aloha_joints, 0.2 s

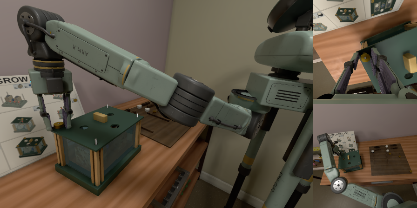R joints -60 109 81 55 79 108 30, 767 315 175, 0 0 -100, -49 -87 0, 31. Torso joints 614. Base. Camera 401 586 395, 27 -90 -34, -94 -32 11
[-1.041, 1.896, 1.406, 0.968, 1.381, 1.885, 0.526, 0.26, 0.614, 0.000, 0.000, 0.000]

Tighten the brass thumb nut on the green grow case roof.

[-1.047, 1.908, 1.426, 0.975, 1.359, 1.872, 0.069, 0.26, 0.614, 0.000, 0.000, 0.000]
